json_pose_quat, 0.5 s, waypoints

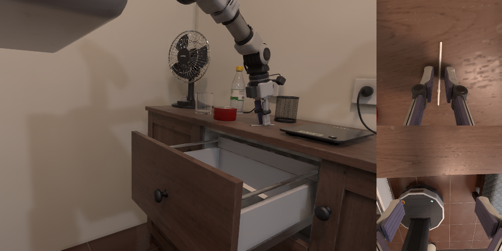R 680 -248 423, 0 0 -100, 0 -100 0, 96. L 776 278 242, 23 -5 -97, -22 -98 0, 16. Camera 94 -235 363, 57 80 -18, 82 -57 4
{"right": {"position": [0.680, -0.248, 0.423], "rotation": [0.001, 1.000, 0.000, -0.001], "gripper": 0.096}, "left": {"position": [0.776, 0.278, 0.242], "rotation": [0.013, 0.987, -0.111, 0.120], "gripper": 0.016}}

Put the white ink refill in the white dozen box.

{"right": {"position": [0.679, -0.249, 0.423], "rotation": [0.001, 1.000, -0.001, 0.000]}, "left": {"position": [0.775, 0.277, 0.231], "gripper": 0.008}}
